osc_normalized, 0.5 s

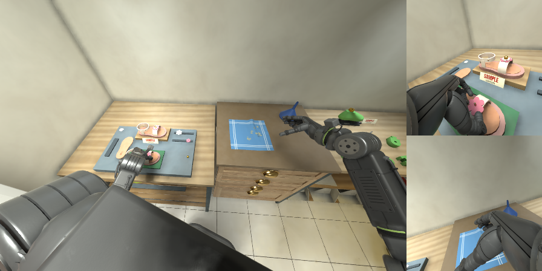R 579 -106 281, 3 84 -55, 100 -6 -5, 81, tips 13 -10 103, 18 89 104, 3 90 105, -11 90 102, -24 88 86. L 332 435 74, 46 -8 -89, -18 -98 -1, 21, tips 13 -16 91, 14 -63 91, 5 -36 62, -9 -34 54, -18 -33 49. Base. Camera 122 31 666, 57 26 -78, 41 -91 0

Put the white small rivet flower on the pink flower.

[0.000, 0.000, 0.000, 0.000, 0.000, 0.000, -1.00, 0.000, 0.000, 0.000, 0.000, 0.000, 0.000, 0.000, 0.000, 0.000, 0.000, 0.000, 0.000, 0.000, 0.000, 0.000, 0.002, 0.004, 0.077, 0.000, 0.000, 0.000, 0.48, 0.000, 0.000, 0.000, 0.000, 0.000, 0.000, 0.000, 0.000, 0.000, 0.000, 0.006, 0.008, 0.000, 0.000, 0.000, 0.000, 0.000, 0.000]
